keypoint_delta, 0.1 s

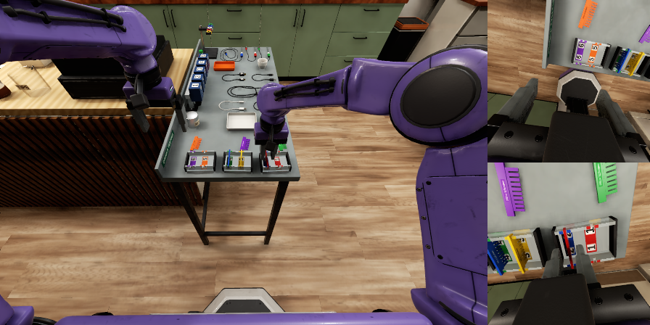R 80 498 430, 0 100 0, 100 0 5, 24. L -210 346 401, 0 100 0, 100 0 1, 94. Camera 551, 0 78 62, 100 0 0

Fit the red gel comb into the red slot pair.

R500512500500500500500500500 L500500500
